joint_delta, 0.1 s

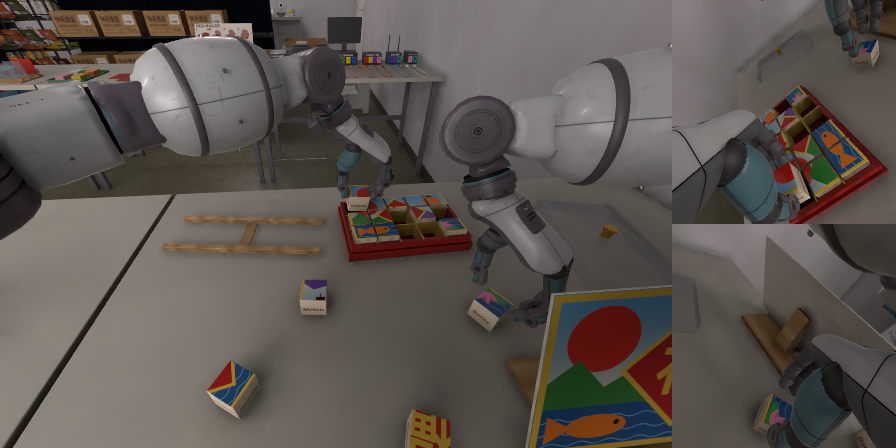R joints -19 109 54 130 119 -109 -138, 441 -368 70, 0 -1 -100, -96 -28 0, 52, tips 21 21 153, 30 94 155, 6 94 155. L joints 131 8 -90 77 106 -63 -37, 752 -253 91, 13 8 -99, 21 97 11, 39, tips 21 -28 153, 30 -87 155, 6 -88 155. Torso joints 253. Base. Camera 267 -28 431, 73 -25 -63, -33 -94 0

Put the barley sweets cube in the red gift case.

R498497499500496504495501t500499500 L501500496501496500507486t501489498i500508498m500503499
